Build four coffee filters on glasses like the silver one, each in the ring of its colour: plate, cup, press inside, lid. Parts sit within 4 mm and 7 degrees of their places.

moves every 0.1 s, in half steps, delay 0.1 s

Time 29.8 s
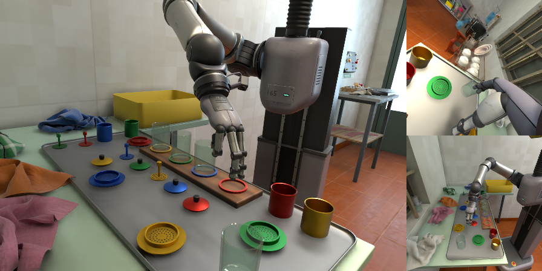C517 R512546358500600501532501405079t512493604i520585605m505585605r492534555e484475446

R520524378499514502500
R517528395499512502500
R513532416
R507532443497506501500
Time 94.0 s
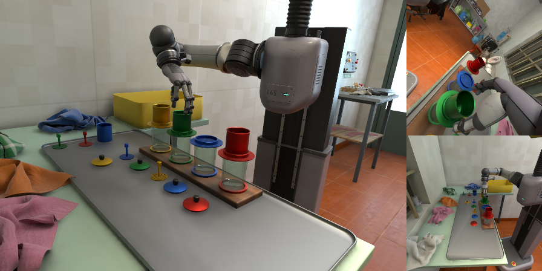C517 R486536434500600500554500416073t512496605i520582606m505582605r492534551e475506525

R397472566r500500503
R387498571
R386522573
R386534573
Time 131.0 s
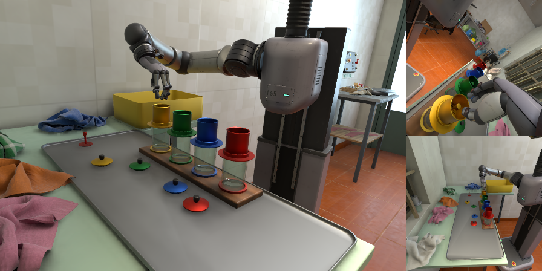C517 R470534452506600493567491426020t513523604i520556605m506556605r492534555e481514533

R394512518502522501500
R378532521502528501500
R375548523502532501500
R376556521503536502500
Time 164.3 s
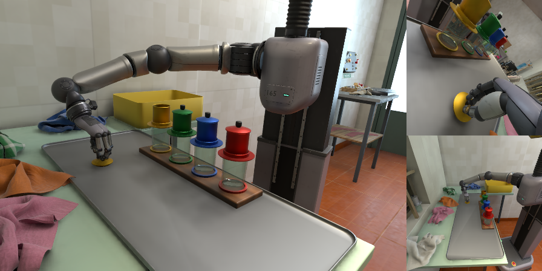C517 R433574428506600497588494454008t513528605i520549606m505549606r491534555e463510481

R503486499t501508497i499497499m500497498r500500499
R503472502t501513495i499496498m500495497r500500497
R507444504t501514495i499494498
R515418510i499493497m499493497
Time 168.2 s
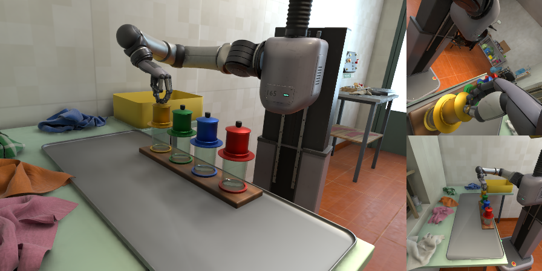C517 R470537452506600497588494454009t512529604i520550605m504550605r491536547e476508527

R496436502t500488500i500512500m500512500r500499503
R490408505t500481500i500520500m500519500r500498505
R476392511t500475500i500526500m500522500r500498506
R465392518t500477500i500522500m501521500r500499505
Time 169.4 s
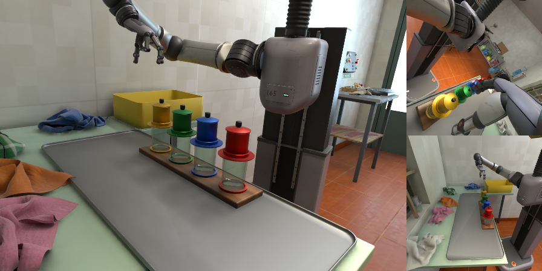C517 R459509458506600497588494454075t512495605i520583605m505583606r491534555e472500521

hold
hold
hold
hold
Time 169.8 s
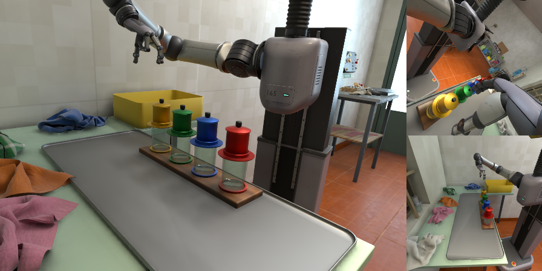C517 R459509458506600497588494454075t512495605i520583605m505583606r491534555e472500521

hold
hold
hold
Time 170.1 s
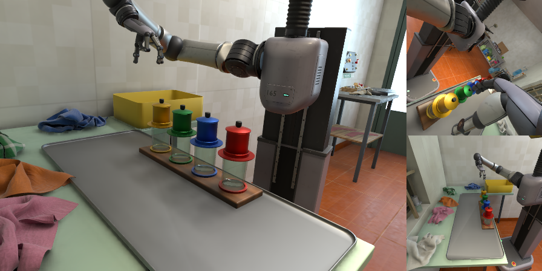C517 R459509458506600497588494454075t512495605i520583605m505583606r491534555e472500521

R501498498
done
